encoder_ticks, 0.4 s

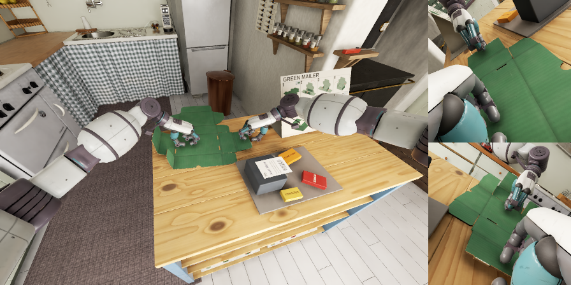R joints 98 59 -88 78 140 -57 -87, 747 -316 8, 4 28 -96, 15 95 28, 13, tips 24 35 133, 26 82 135, 9 54 93. L joints 87 26 -63 75 95 -68 -58, 786 -12 3, 0 -10 -100, 6 99 -10, 8, tips 24 -39 133, 26 -79 135, 9 -55 93. Torso joints 418. Base. Head -13 45. Camera 219 -18 572, 69 -16 -71, -22 -97 0
3163,2719,1052,2939,3637,1405,1058,13,24,35,133,26,82,135,9,54,93,3043,2343,1334,2902,3128,1273,1387,8,24,-39,133,26,-79,135,9,-55,93,418,0,0,2048,1901,2563

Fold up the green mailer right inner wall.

3163,2714,1052,2931,3637,1402,1057,13,24,35,133,25,82,135,9,54,93,3034,2340,1335,2890,3133,1278,1372,17,23,-29,138,26,-78,135,9,-55,93,417,0,0,2048,1901,2563
